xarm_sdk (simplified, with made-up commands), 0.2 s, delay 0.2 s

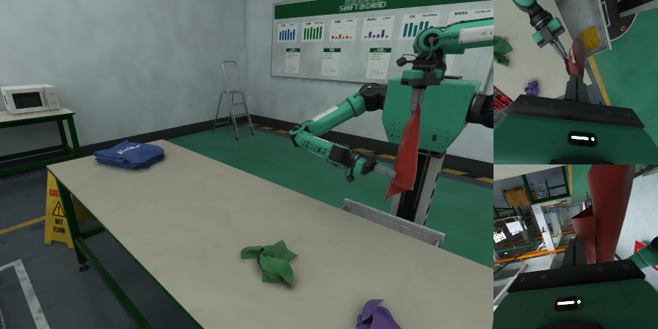R 516 32 1050, -5 99 -11, -100 -5 0, 2. L 468 45 1285, -1 1 -100, -80 60 1, 2. Base. Camera 1563 296 1459, -67 -64 -37, -69 72 0
right.set_servo_cartesian([516.1, 32.2, 1049.7, 177.9, 83.6, -89.0])
right.set_gripper_position(17)
left.set_servo_cartesian([468.1, 45.2, 1284.8, 179.3, 0.1, -126.8])
left.set_gripper_position(15)
base.move(0.0, 0.0, 0.0)

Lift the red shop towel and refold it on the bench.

right.set_servo_cartesian([514.7, 9.9, 1053.3, 177.9, 78.0, -89.2])
right.set_gripper_position(41)
left.set_servo_cartesian([466.9, 54.8, 1282.1, 179.2, 0.0, -143.3])
left.set_gripper_position(2)
